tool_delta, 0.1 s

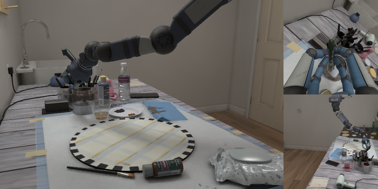R -303 206 1053, -54 57 63, 83 25 49, 21, tips 0 -17 147, 19 0 147, 0 20 147, -18 0 147. Base. Camera 1117, 0 24 97, 100 0 0

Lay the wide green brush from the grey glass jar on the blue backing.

R500500500500500500485t500502498i496500498m500496498r504500498 B500500500
